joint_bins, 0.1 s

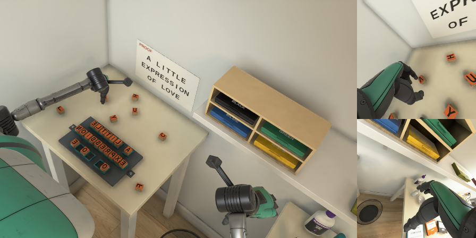R joints 82 30 -64 102 -132 95 -120, 544 -54 273, 0 0 -100, 100 0 0, 96, tips 15 -12 123, 21 106 124, 4 106 125, -13 107 122, -28 104 102. L joints -1 57 13 88 24 -77 63, 415 635 52, -3 1 -100, -36 -93 0, 21, tips 15 -22 124, 15 -72 125, 7 -44 74, -10 -41 65, -22 -40 59. Torso joints 280. Base. Camera 132 -235 1060, 39 50 -77, 87 -47 13

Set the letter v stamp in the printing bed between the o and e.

128 128 128 128 128 128 128 255 128 128 128 128 128 128 128 128 128 128 128 128 128 128 128 136 126 123 119 125 129 131 56 128 128 128 128 128 128 128 128 128 128 128 128 128 128 128 128 128 128 128
